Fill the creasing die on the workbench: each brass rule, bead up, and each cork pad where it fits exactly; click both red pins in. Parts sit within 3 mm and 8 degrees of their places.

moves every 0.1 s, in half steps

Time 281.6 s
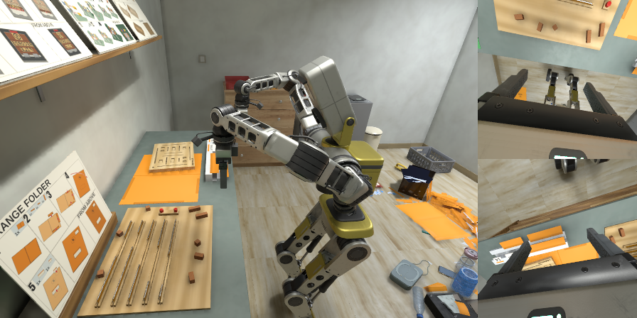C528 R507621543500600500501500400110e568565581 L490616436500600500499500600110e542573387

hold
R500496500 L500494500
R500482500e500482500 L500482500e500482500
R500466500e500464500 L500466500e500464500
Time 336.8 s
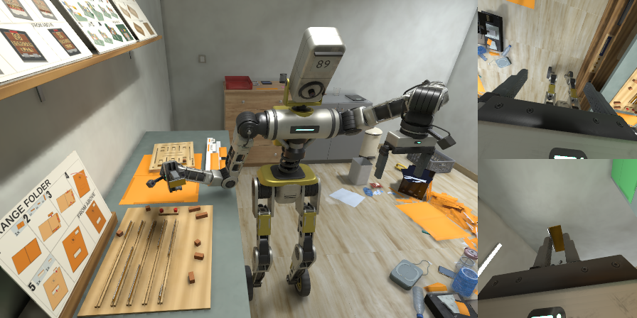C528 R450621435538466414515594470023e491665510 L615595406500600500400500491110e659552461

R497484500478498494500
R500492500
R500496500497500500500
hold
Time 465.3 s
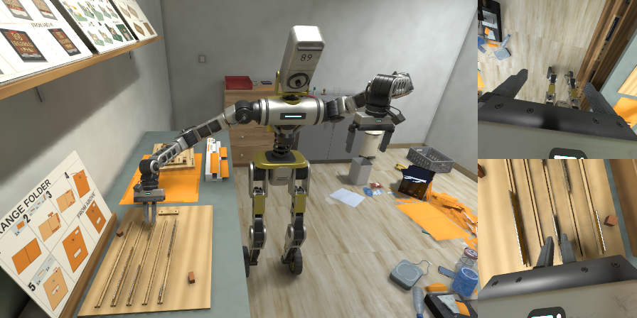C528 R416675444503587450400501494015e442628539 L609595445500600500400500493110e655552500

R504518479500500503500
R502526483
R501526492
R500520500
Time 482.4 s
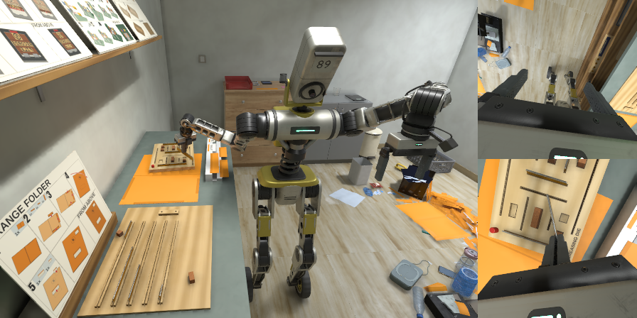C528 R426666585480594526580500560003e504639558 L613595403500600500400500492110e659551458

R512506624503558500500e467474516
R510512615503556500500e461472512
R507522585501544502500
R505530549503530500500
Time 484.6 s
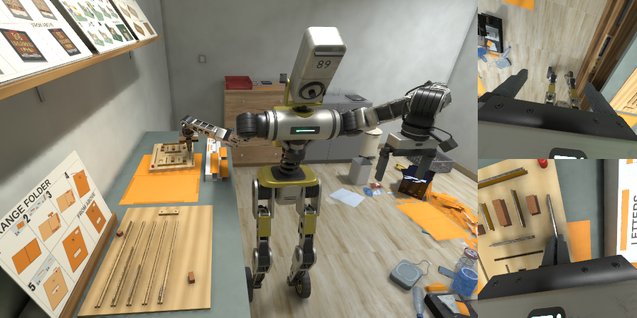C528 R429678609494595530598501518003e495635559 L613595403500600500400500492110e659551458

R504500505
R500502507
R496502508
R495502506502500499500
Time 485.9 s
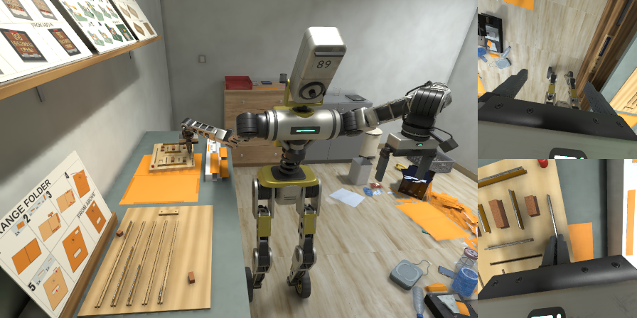C528 R429681610494594533598501518010e496636558 L614595403500600500400500492110e659551458

hold
hold
R499496498e495504496
R498476497500498500500e498500501
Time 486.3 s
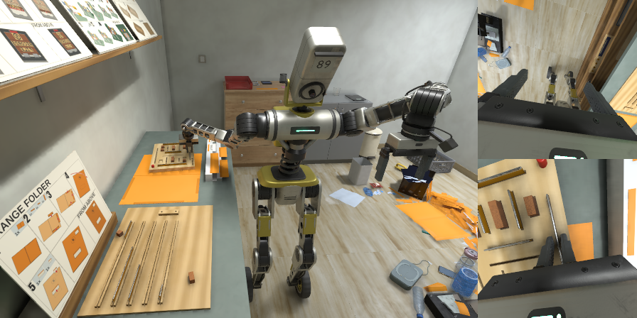C528 R429681610493594533599501517015e495636558 L614595403500600500400500492110e659551458

R500454487502494499500e508494507
R502446453502476499500e531504504
R500452412503458500500e548518496
R502472380503446500500e556530487
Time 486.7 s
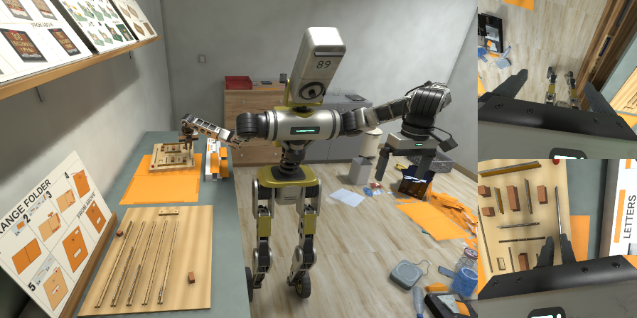C528 R429671601488593534594500533015e501638558 L614595403500600500400500492110e659552458

R502490368503442500500e554532481
R504500364501442502500e547530479
R503502362500442500505e540524480
R504504361500440500500e529528472
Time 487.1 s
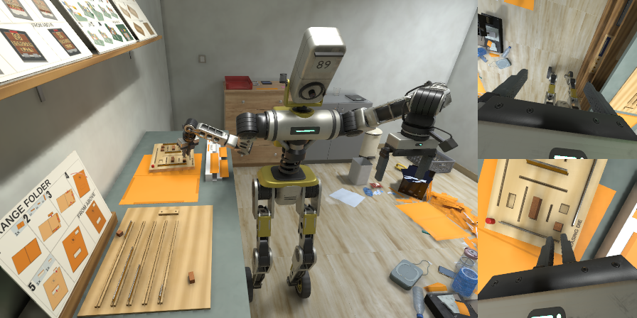C528 R429669572474592528572500569020e511644554 L613595403500600500400500492110e659551458

R505504368501444502500e515546453
R504502416500466500500e497554444
R501500469500488500500e484546447
R498502497e481536452
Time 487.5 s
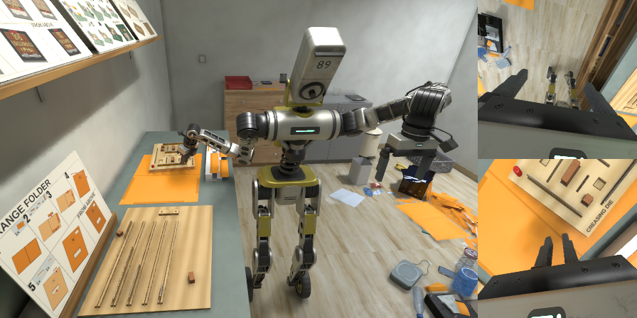C528 R430670554467592521552499585020e512653544 L614595403500600500400500492110e659552458

Re479532453
R501500469500486500505e491526459
R507502414500464500500e501530446
R510502374501448502500e509534433
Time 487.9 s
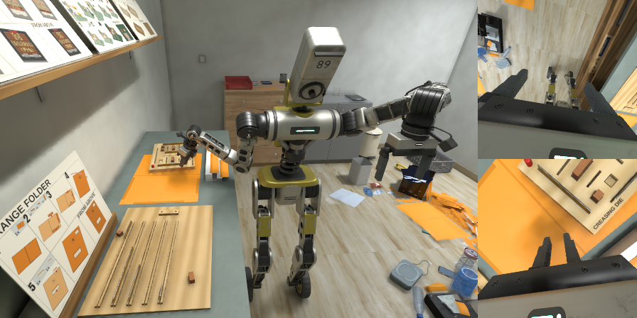C528 R430670550465592518545500589025e510660533 L613595403500600500400500492110e659551458

R511500360501442504500e510532431
R513500362500442503500e512524440
R515500362500442503500e511514459
R517500361500442503500e509498506
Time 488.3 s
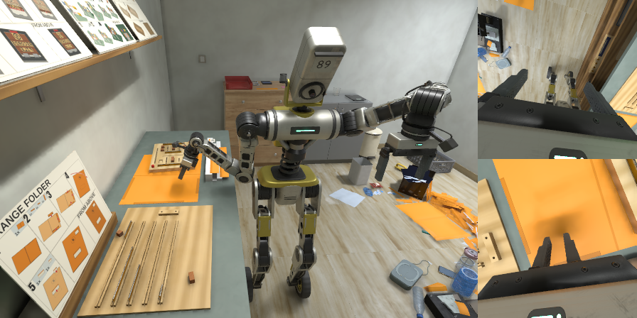C528 R433670517458591500499499600025e512665521 L613595403500600500400500492110e659551458

R520500361500442503500e499482551
R521500363498442501500e476470571
R524502363497442502500e449464572
R527502361496442501500e423460564
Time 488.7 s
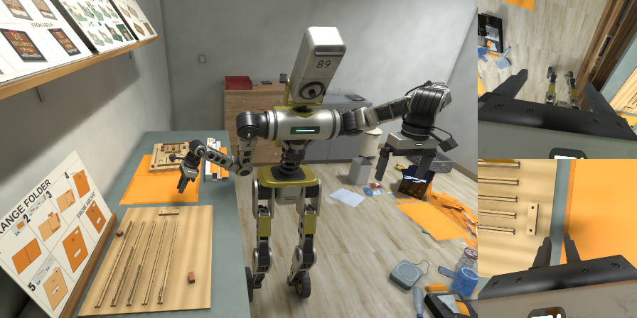C528 R437670487460590483458498591025e507660533 L613595403500600500400500492110e659551458

R530502361497442500500e396454549
R532502364497444500500e388462515
R535504365497444500500e402484474
R537502364497442500500
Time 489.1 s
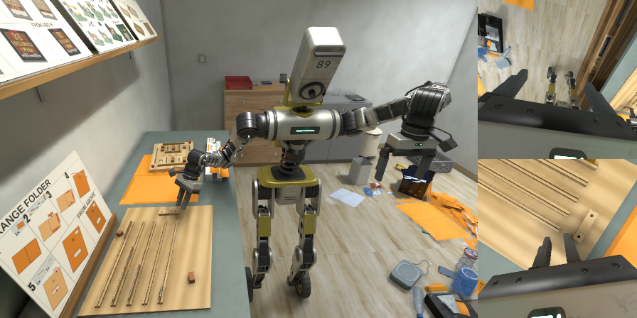C528 R444670458470589467425499566025e486653536 L613595403500600500400500492110e659552458

R537500364496442501500
R537502368496442501500
R537502368497442500500
R539500367497442500500
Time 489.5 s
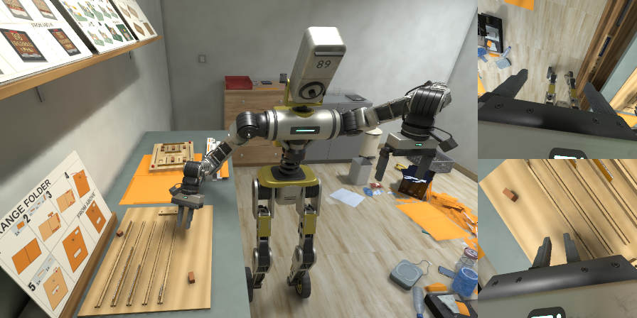C528 R452670429486588455404499528025e469652518 L613595403500600500400500492110e659551458

R540500368496444498500e448484396
R541504373496444498500e461482396
R539508377496446498500e471478396
R532516397496454498500e484482414
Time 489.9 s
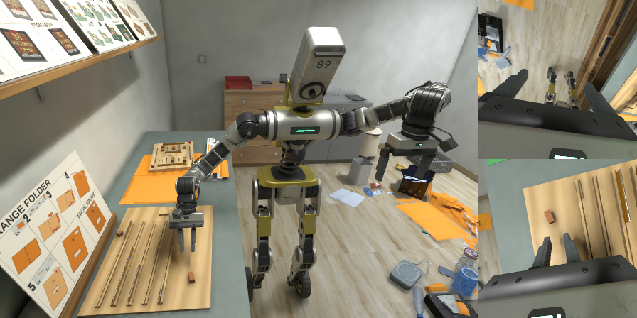C528 R461671402506588452401499487025e460648496 L614595403500600500400500492110e659551458

R522528430497466500500
R512530463499480498500
R503520488499492498500
R500512497
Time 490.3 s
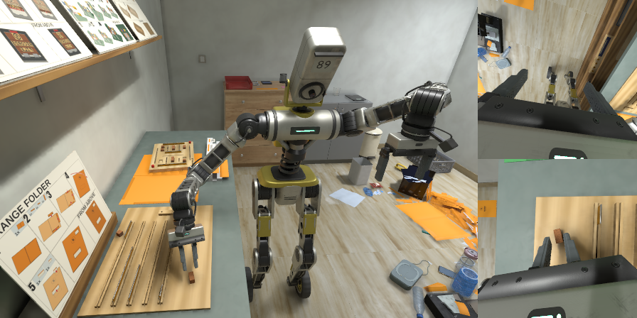C528 R464675392514587453405499470025e460647487 L613595403500600500400500492110e659552458

hold
hold
hold
R503512490
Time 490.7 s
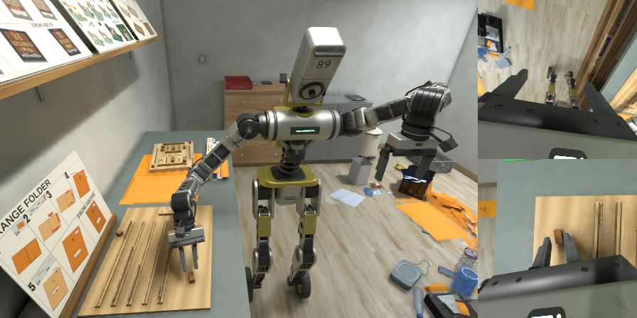C528 R464676392514587452405499470025e460647488 L613595403500600500400500492110e659552458

R505524484499498498500
R503532485
R502530493
R500520500
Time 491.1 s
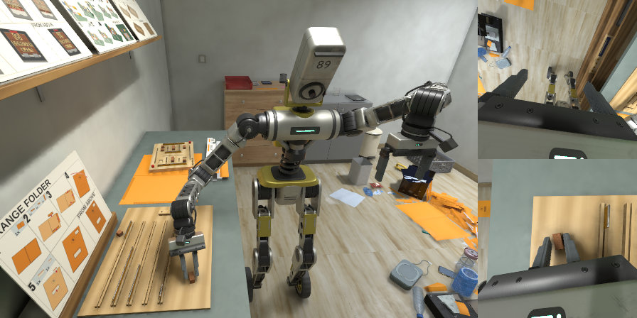C528 R465682389516586452405500469025e462648486 L613595403500600500400500492110e659552458

R498510501
hold
hold
R500500500500500500475
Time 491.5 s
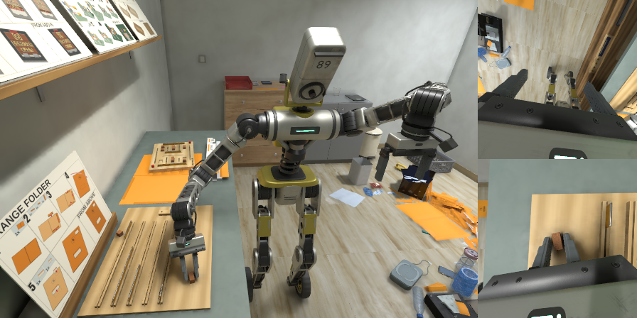C528 R464683389515586452405500469025e462648486 L613595403500600500400500492110e659552458

hold
hold
hold
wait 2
R500474503
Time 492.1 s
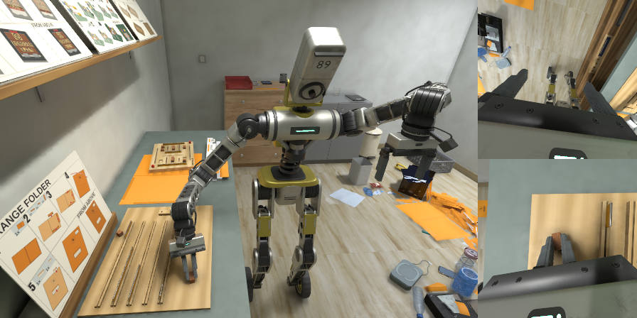C528 R465683389515586452405500469015e462648486 L613595403500600500400500492110e659552458

R494448509500504500500
R481432537500524500500e489494529
R468436573502546499500e497504558
R454456601502558499500e507514585
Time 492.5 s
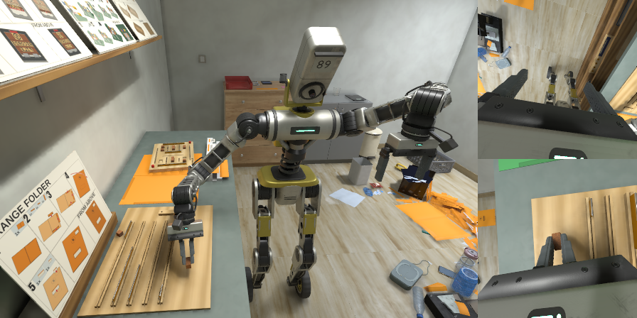C528 R461671397507586450401500486015e460647493 L613595403500600500400500492110e659551458

R446480617502562499500e521520597
R442496625503562500500e535524602
R442502628501562502500e547520598
R443502629501562502500e555516591
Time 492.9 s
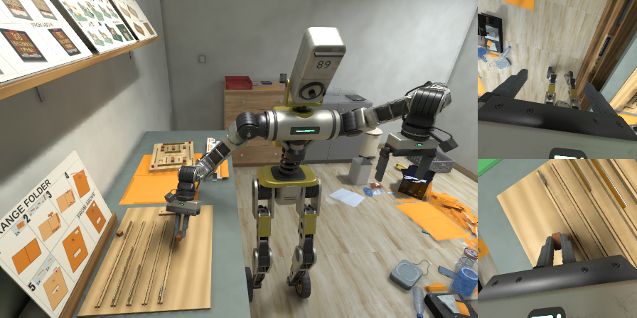C528 R449668423485586452405500530015e467652514 L614595403500600500400500492110e659552458

R443502629503564500500
R443502629503564500500
R444504631502564499500
R445502633500562500500
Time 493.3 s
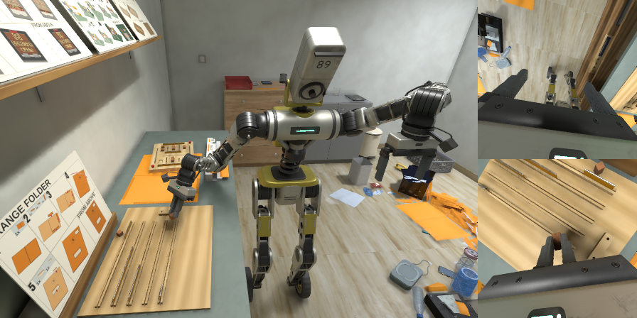C528 R437668450466587464428501570015e480653530 L613595403500600500400500492110e659552458

R445502633501562502500
R447502634503564500500e540482555
R447504634502564499500e533480550
R447502634502562499500
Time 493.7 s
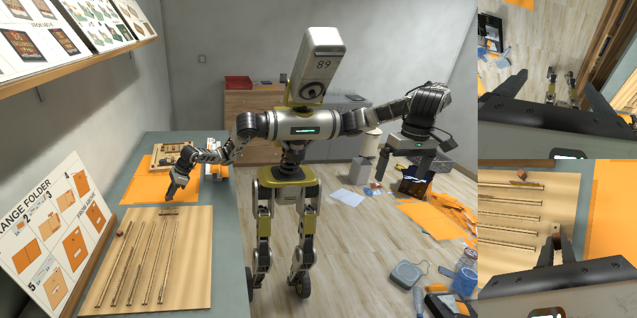C528 R426668478453587483467501594015e489651541 L613595403500600500400500492110e659552458

R449502635502562499500
R451502633501562502500e516476533
R451502633501562502500e507474532
R452500635501562502500
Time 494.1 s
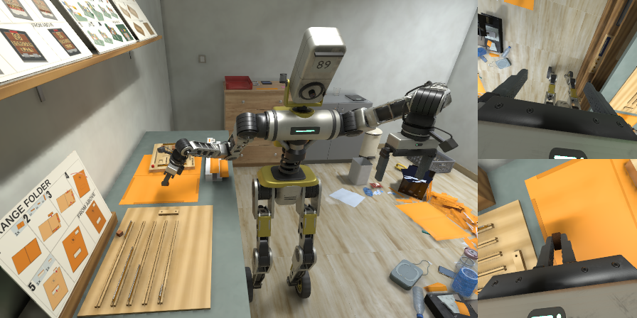C528 R415668507451587505511500599015e494647547 L614595403500600500400500492110e659552458

R455500632502562499500
R456502630502562499500e482478516
R454500631501562502500e472468519
R455500632501562502500
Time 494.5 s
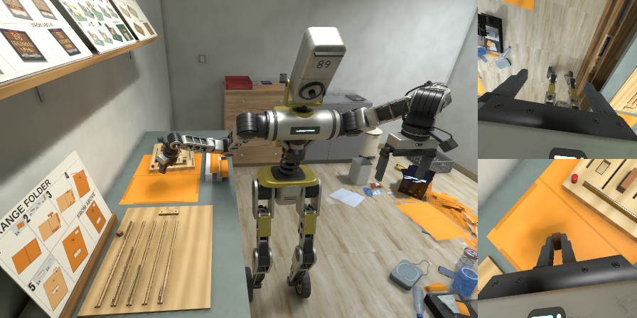C528 R406668535458587527554500584015e490643550 L613595403500600500400500492110e659551458

R457500631500562500500
R457500628502562499500
R458502626502560499500e444458505
R461506620501558502500e440452503
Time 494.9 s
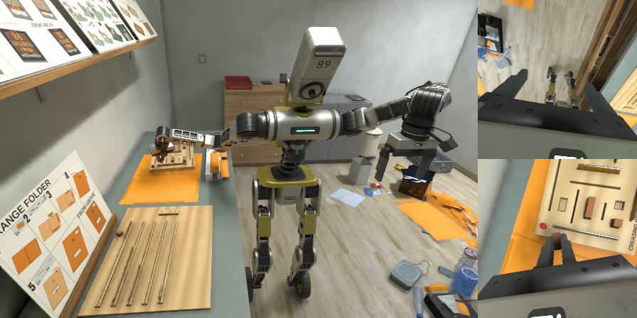C528 R397668563475587542586499551015e480637551 L613595403500600500400500492110e659552458

R464510614501556502500
R473522583501544502500
R483532551503530500500
R491528524503516500500e477486490
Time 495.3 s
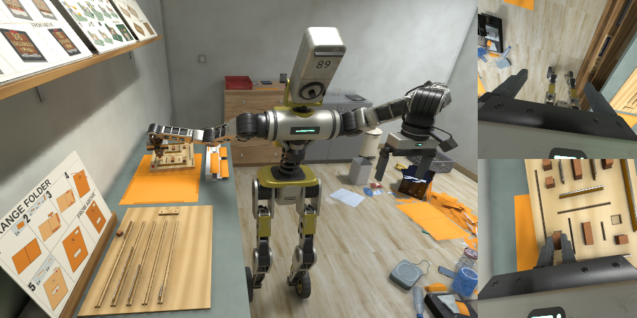C528 R391673582490587549598500520015e468629548 L613595403500600500400500492110e659552458

R496516505500506500500e491488502
R500508500e500494503
hold
hold
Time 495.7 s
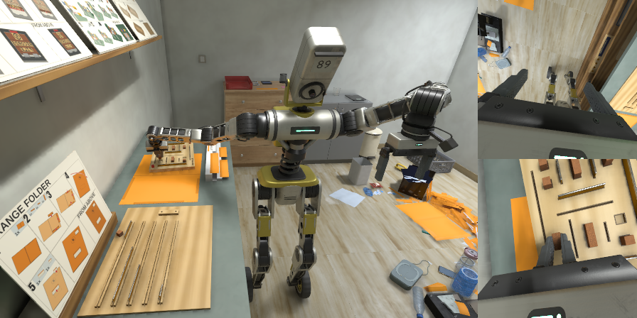C528 R391675583491587549599500517015e467628548 L613595403500600500400500492110e659551458

hold
hold
R500510497489498499500
R499518496479498496500
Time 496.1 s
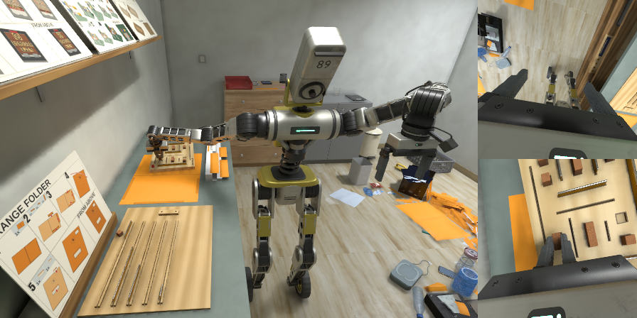C528 R391676582492589544598500518015e467628548 L614595403500600500400500492110e659551458

R499520498480498497500
R499516498486500498500
R500510500
R500506500
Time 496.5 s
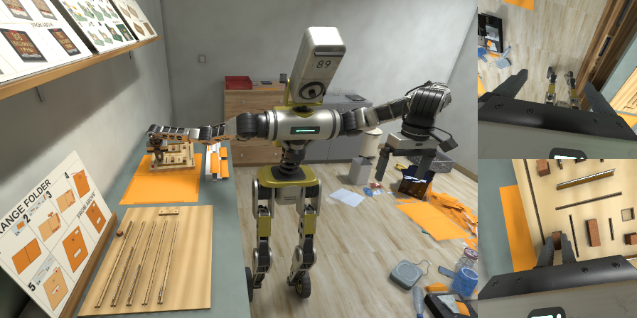C528 R391679582493593536598500518015e465626547 L613595403500600500400500492110e659551458

R503504500
R504504502
R504504502
R502502503
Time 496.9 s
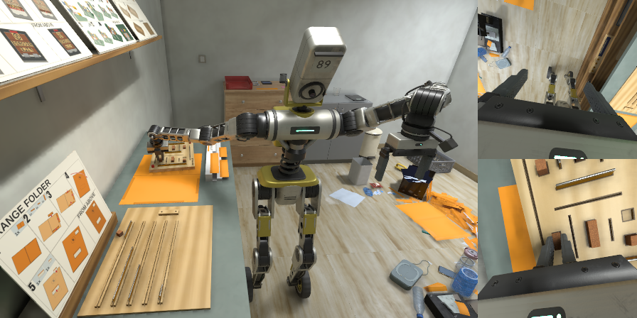C528 R391680582493593537598500518015e466627547 L613595403500600500400500492110e659551458

R500502503503500500500
R498504504506500501500
R498506501514500502500
R499506498522500503500
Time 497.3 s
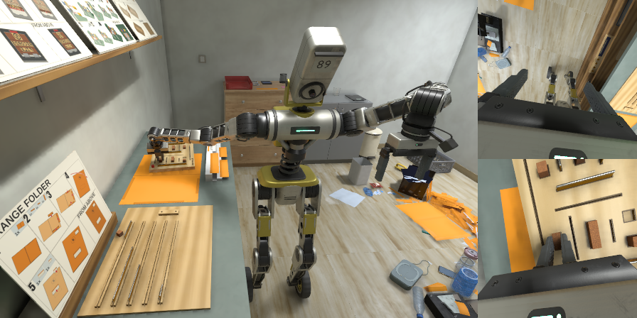C528 R391681582492590543598500518015e466628547 L614595403500600500400500492110e659551458

R500506497517500502500
hold
hold
R500502500498500501510
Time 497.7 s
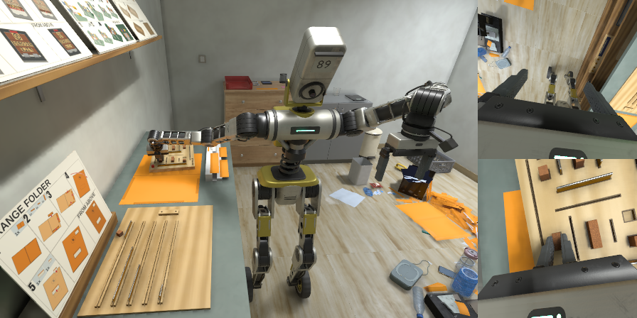C528 R391681582491587548598500518015e467629547 L614595403500600500400500492110e659551458

R500502500498500501508
R500502500
hold
R499498498
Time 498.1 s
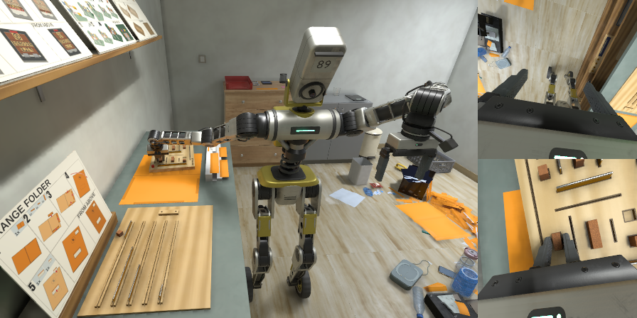C528 R391681582491587548598500518023e468629547 L614595403500600500400500492110e659551458

R500478497499498498500
R504454489500494500500
R515448461500480500500e535508523
R527456427500466500500e552522525
